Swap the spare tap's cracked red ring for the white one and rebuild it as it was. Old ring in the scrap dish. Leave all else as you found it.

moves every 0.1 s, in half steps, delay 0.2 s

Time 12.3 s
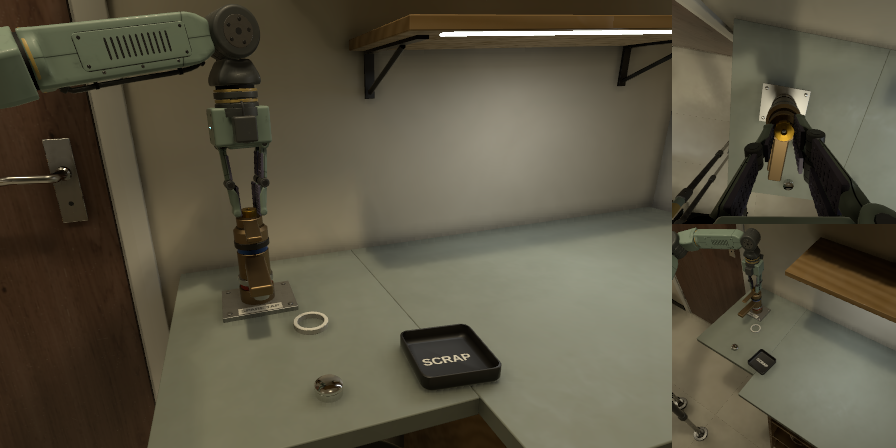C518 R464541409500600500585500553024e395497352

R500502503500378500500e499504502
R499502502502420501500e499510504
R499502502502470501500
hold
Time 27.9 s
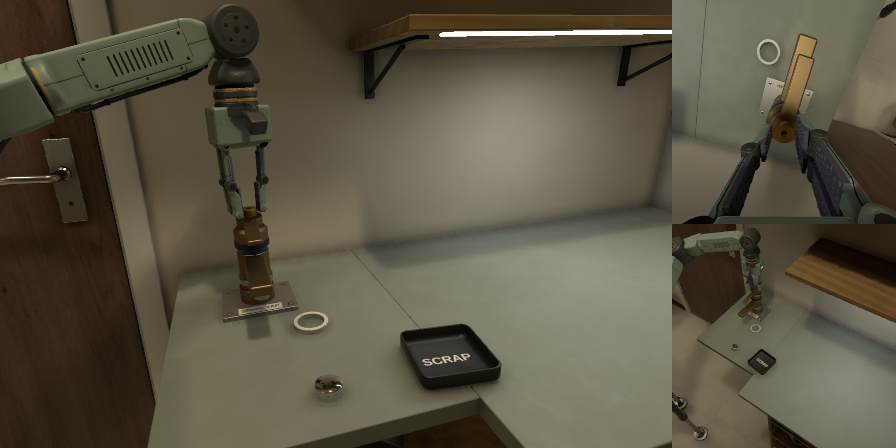C518 R464541409500600500410500456030e395507356

R500502500500582500500e500492497
R499500502500548500491
R500500500500522500500
hold
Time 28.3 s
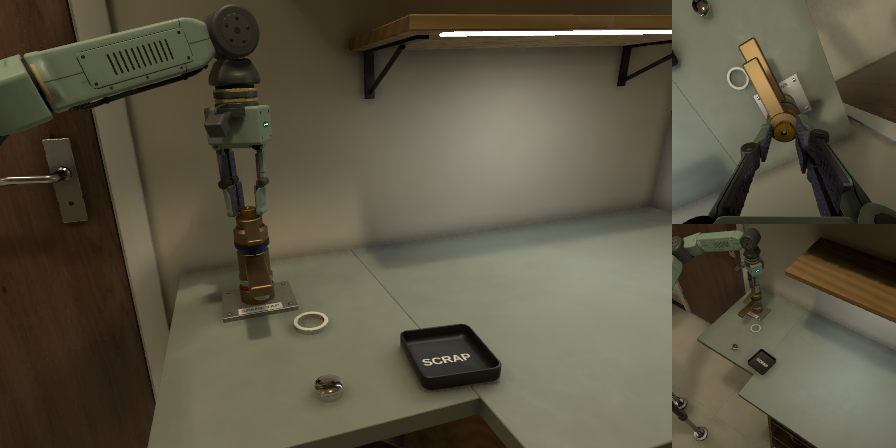C518 R464541409500600500403500523030e395505356

hold
R500500500500492500500
R500500500500450500495
R500500500500404500500
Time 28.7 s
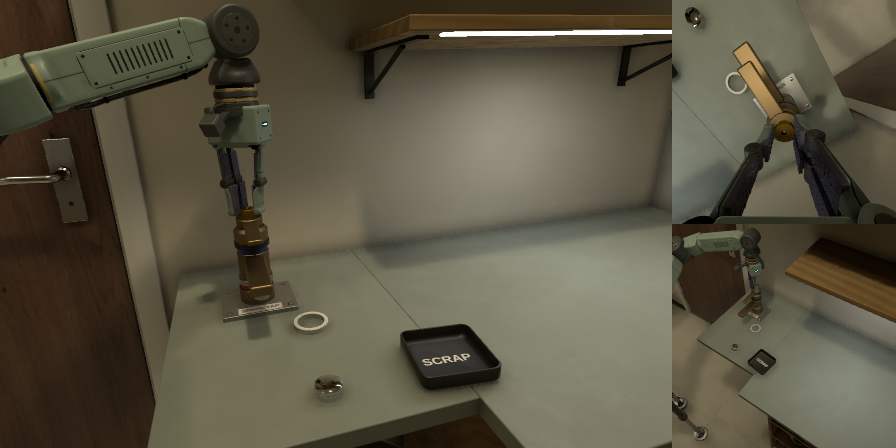C518 R464541409500600500404500528024e395505356

R500500500500378500500e501462483
R500500500500372500500
R500500500500374500500
R500500500500374500500e501492496
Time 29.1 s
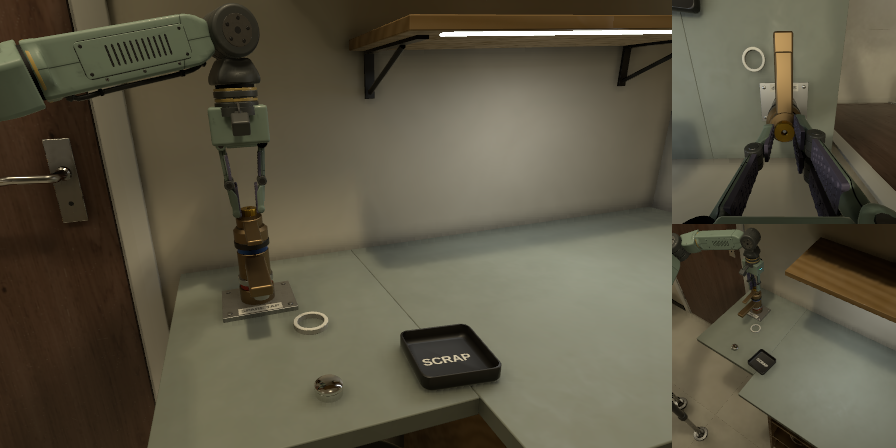C518 R464541409500600500407500463024e395501354

R501500498500372500500
R501500498500370500500e500502500
R501500498500372500500
R501500498501374498500e497508503
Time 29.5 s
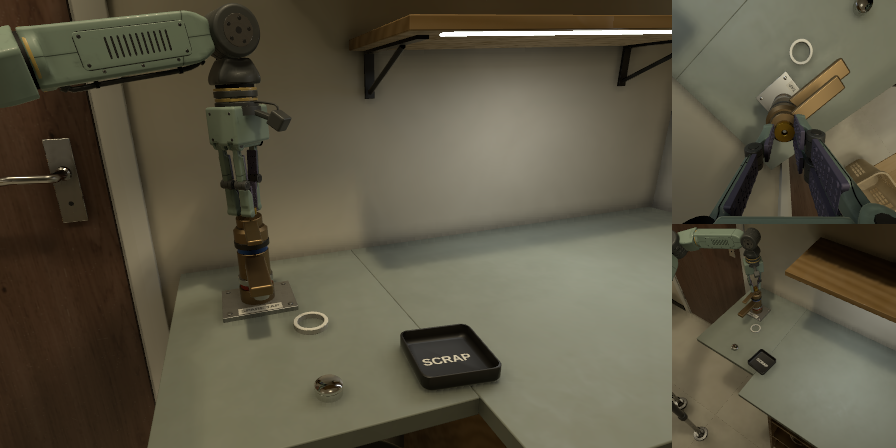C518 R463541409500600500471500404024e395497352

R501500498501372498500
R503500500501372498500e499508504
R503500500500372500500
R503500500500370500500e499508504
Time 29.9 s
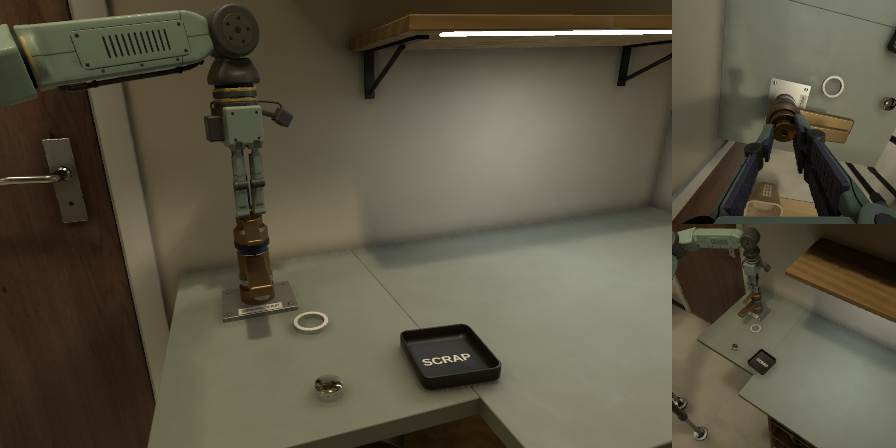C518 R463541409500600500556500417024e395496351

R503500500501370498500
R502500501501372498500e497510503
R502500501501372498500
R502498501501374498500e499508504
